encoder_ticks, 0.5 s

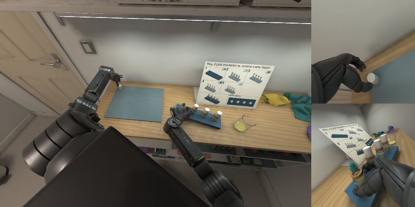R joints 29 -8 -69 68 -44 -72 159, 543 134 908, 73 51 -46, 57 -82 0, 48, tips 13 9 104, 20 69 105, 5 70 105, -8 34 55, -18 32 50. L joints 11 52 13 63 36 -56 17, 461 672 914, 0 0 -100, -74 -68 0, 40, tips 13 -13 104, 20 -65 105, 6 -66 105, -8 -34 55, -18 -33 49. Torso joints 818. Base. Head 36 52. Camera 113 48 1481, 50 36 -79, 59 -81 0
2377,1956,1260,2826,1544,1232,3859,48,13,9,104,20,69,105,5,70,105,-8,34,55,-18,32,50,2171,2638,2191,2763,2452,1412,2239,40,13,-13,104,20,-65,105,6,-66,105,-8,-34,55,-18,-33,49,818,0,0,2048,2456,2641

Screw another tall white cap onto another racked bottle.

2378,1957,1260,2826,1545,1233,3858,48,13,9,105,20,69,105,6,71,105,-8,34,56,-18,32,49,2178,2624,2181,2743,2444,1433,2237,40,13,-12,105,20,-65,105,6,-66,106,-8,-34,55,-18,-33,49,818,0,0,2048,2456,2641
